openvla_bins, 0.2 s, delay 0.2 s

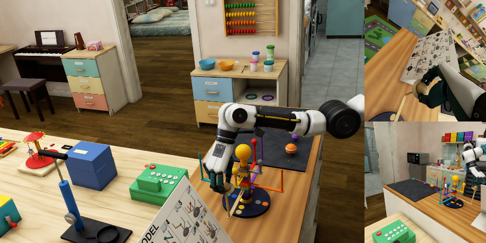R 132 198 1064, 15 84 52, -58 50 -64, 27, tips 15 25 124, 23 66 125, 6 66 125, -10 41 59, -21 41 53. Base. Camera 894, -13 -88 -46

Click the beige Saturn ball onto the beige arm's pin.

128 130 129 128 128 128 69 128 128 128 128 128 128 128 128 128 128 128 130 128 127 129 128 128 128
